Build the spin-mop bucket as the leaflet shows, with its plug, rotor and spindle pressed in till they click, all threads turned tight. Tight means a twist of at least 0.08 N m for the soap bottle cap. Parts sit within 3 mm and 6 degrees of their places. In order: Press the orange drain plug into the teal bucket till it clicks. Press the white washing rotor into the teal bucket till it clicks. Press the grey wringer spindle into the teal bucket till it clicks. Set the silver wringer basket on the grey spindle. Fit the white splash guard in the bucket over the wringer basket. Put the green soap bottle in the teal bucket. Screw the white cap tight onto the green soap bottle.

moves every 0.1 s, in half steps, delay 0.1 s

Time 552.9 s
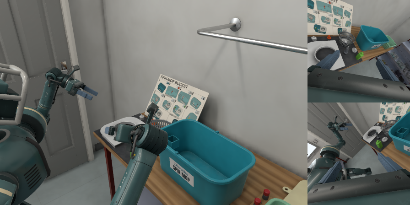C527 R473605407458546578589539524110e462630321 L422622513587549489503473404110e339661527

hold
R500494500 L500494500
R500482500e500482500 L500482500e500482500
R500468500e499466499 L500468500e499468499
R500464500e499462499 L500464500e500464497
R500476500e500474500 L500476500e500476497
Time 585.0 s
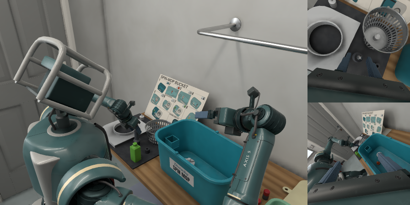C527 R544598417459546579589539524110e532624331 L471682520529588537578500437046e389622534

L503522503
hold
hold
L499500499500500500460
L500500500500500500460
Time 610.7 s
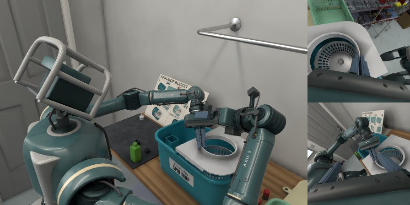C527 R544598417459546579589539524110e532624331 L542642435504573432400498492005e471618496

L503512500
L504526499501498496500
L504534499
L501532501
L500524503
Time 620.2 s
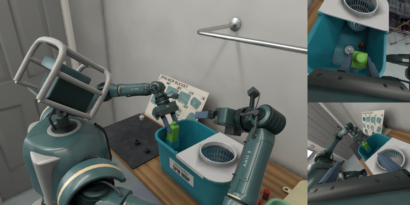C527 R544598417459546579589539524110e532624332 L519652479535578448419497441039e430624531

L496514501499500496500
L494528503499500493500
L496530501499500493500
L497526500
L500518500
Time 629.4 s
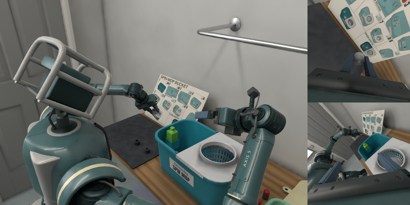C527 R544598417459546579589539524110e532624331 L499659537546580539588456484031e401623536

L536470407453460490500e571486500
Re500502500 L532472411451460502500e579484494
L528474412452460512500
L525474415455460520500
L525474412461460526500
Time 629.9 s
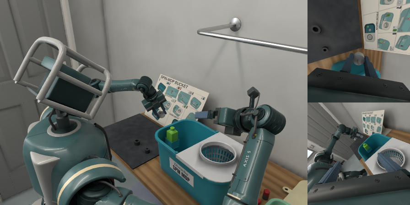C527 R544598417459546579589539524110e532624332 L507651513532593517586464536031e423619533

L525472407465460533500
L528468398472462534500e604452449
L532468394480470531500e592422439
L532474402489480523500e569418439
L525492429494490511500e542444455
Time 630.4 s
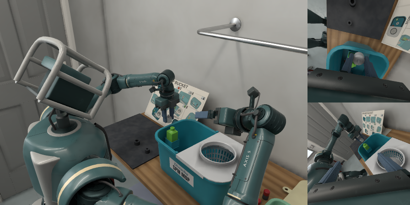C527 R544598417459546579589539524110e532624332 L515643487502600502576498565031e448604519

L517504460e523472474
L507506484497500500500e506488491
hold
hold
hold
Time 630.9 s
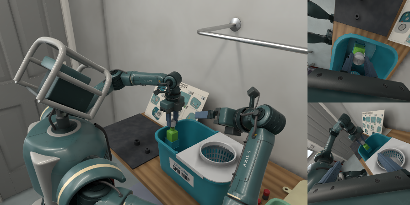C527 R544598417459546579589539524110e532624332 L517644481500600500575500566031e450600516

L500508500
L501518499
L501522499
L500520500
L500514500
L501510501500504500500
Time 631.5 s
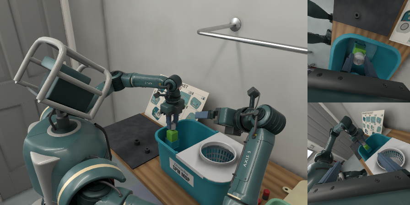C527 R544598417459546579589539524110e532624332 L517648481500600500575500566031e451602516

L500506500500526500500
L500506500500554500500
L500506500501584501500
L501506501501606501500
L500506500501618501500
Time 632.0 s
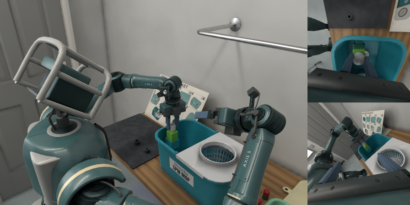C527 R544598417459546579589539524110e532624332 L517649481500600500597500526031e451604516

L500506500500622500500
L500506500500622500500
L499506501500620500500
L499506501501620501500
L500506500501620501500
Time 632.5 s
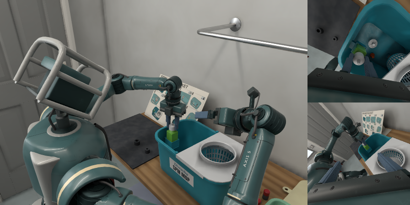C527 R544598417459546579589539524110e532624332 L517649481500600500568500427031e452607517

L500504500501620501500
L500504500500620500500
L499504501500622500500
L499504501501622501500
L499504501501620501500
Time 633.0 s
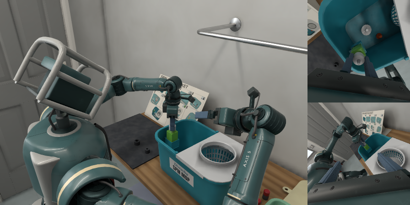C527 R544598417459546579589539524110e532624332 L517649481500600499467499406031e452609517

L500504500501620501500
L499504501501620501500
L499504501501620501500
L499504501501622501500
L499504501501622501500
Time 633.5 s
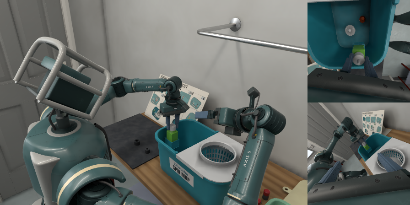C527 R544598417459546579589539524110e532624332 L517649481500600500401500485031e453611517

L499504501500620500500e499496501
L499504501501620501500e493480501
L500502500501620501500
L500502500501620501500
L499502501501620501500
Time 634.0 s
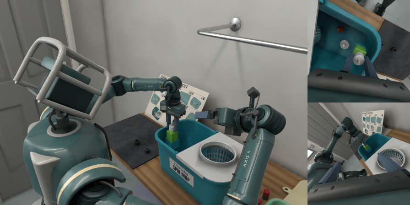C527 R544598417459546579589539524110e532624332 L517649481500600500441500581031e452610517

L499502501500616500500
L499502501501598501500
L499502501501574501510
L500502500500540500508
L500500500500514500500
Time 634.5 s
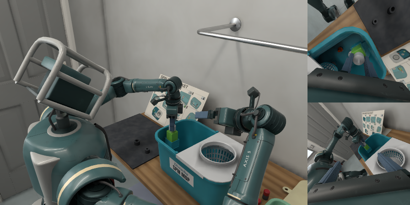C527 R544598417459546579589539524110e532624332 L517650481500600500523500597037e453611517

hold
L500498500501496499500
L500500500500474500500
L500500500500446500500
L500500500500418500500e497488500
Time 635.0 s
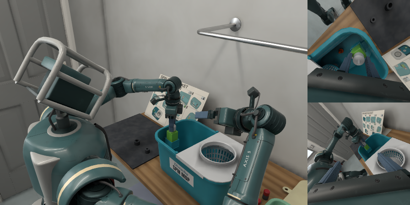C527 R544598417459546579589539524110e532624332 L517649481500600500513500599039e453611517

L500500500499398499500
L500500500499386499500
L500500500499384499500
L500500500500384500500
L500500500500384500500
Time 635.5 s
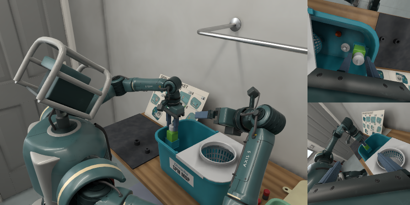C527 R544598417459546579589539524110e532624332 L517649481500600500426500568039e452609517

L500500500499386499500
L500500500499386499500
L500500500499384499500e497488500
L500500500499384499500
L500500500499384499500
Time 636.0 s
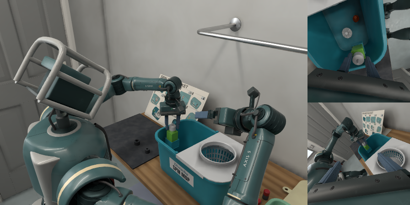C527 R544598417459546579589539524110e532624332 L517649481500600500405500469039e451606517

L500500500499384499500
L500500500500386500500
L500500500500384500500
L500500500499384499500
L500500500499384499500e496484499
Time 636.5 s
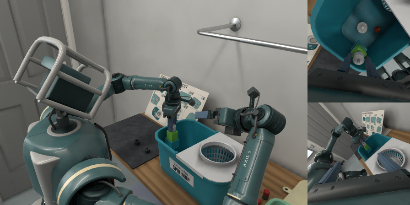C527 R544598417459546579589539524110e532624332 L517649481500600500480500402039e451605517

L500500500499386499500
L501500499499388499500
L500500500499406499500
L499500501500430500488
L500500500500460500500
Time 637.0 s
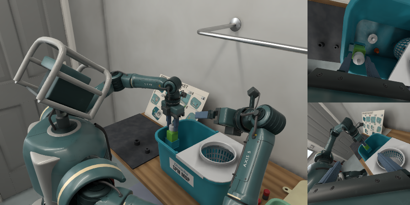C527 R544598417459546579589539524110e532624332 L517649481501600500568500426039e450602517

hold
hold
hold
hold
L500500500500548500500
L500500500501594501500
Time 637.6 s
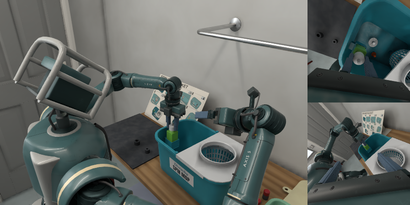C527 R544598417459546579589539524110e532624332 L517650481500600500574500432031e450602516

L500500500501614501500
L500500500501616501500
L499500501500616500500
L499500501501616501500
L500500500501616501500
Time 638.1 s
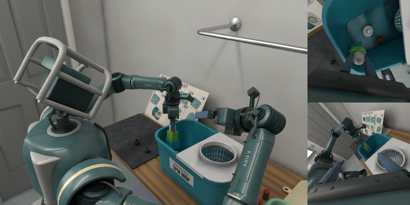C527 R544598417459546579589539524110e532624332 L517650481501600500479500402031e451605517

L500500500501616501500
L500500500501616501500e500502500
L500500500501616501500
L500500500501616501500
L500500500501616501500
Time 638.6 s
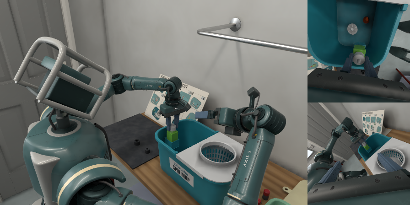C527 R544598417459546579589539524110e532624332 L517650481500600500405500470031e452607517

L499500501501616501500
L497500500501616501500
L499500499501616501500
L500500500501612501500
L500500500501596501500
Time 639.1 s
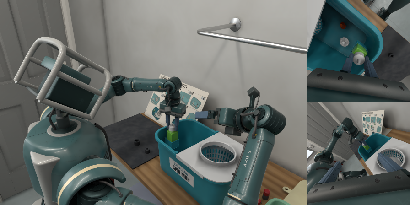C527 R544598417459546579589539524110e532624332 L517650481501600500427500568031e452610517

L500500500501578501500
L499500501501568501500
L499500501501566501500
L499500501501568501500
L499500501501564501500
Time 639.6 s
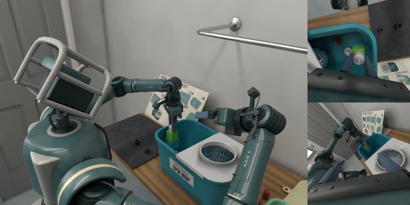C527 R544598417459546579589539524110e532624332 L517650481500600500487500599032e452611517

L500500500500492500500
hold
hold
hold
hold
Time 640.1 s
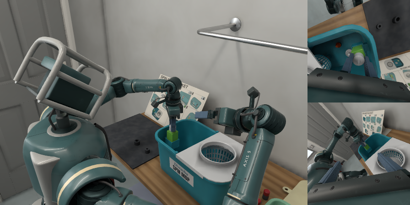C527 R544598417459546579589539524110e532624332 L517650481500600500490500600031e453611517

L500500500500518500500
L500500500500534500515
L500500500500528500500
hold
hold
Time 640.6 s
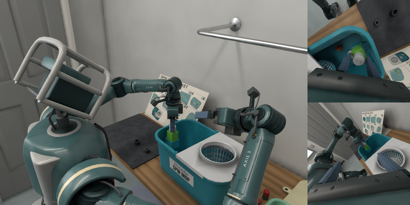C527 R544598417459546579589539524110e532624332 L517650481500600500507500600046e453611517

hold
hold
L499476499
L496450499501500499500e496462496
L487430496501500493500e482444501
L475426494503500486500e470450510
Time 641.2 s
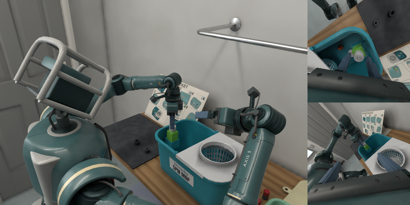C527 R544598417459546579589539524110e532624332 L516641481502600500507499600046e451605517

L455430492506500477500e449466526
L438438489506500469500e434474536
L429446486506500466500
L432454486507500467500
L445464488506500475500
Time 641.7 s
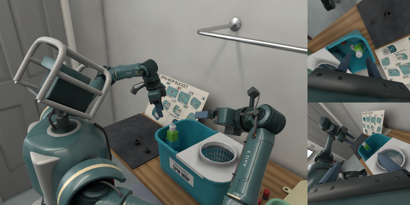C527 R544598417459546579589539524110e532624332 L500625478529596506506492599046e435598525

L462474490503500480500
L480488494501500490500
hold
L500500500
hold
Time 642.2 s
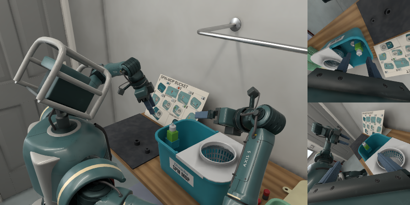C527 R544598417459546579589539524110e532624332 L495622477537593507505490599046e429597527

hold
hold
hold
hold
hold
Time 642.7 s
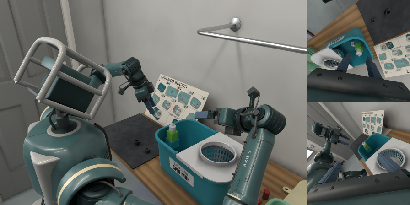C527 R544598417459546579589539524110e532624332 L495622477537593507505490599046e430597527

hold
hold
hold
hold
hold
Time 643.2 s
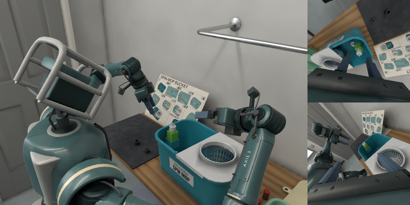C527 R544598417459546579589539524110e532624332 L495622477537593507505490599046e430597527

done
